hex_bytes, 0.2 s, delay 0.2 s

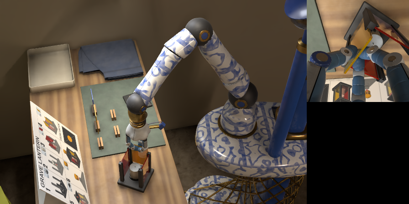R -66 1409 1095, 0 100 1, -36 1 -93, 0, tips 0 -9 147, 5 5 146, -6 5 145. Base. Camera 2384, -1 73 69, 100 1 0

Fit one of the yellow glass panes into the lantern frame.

802805858800800800FF08007F780E80E80680E7F180680E800800800
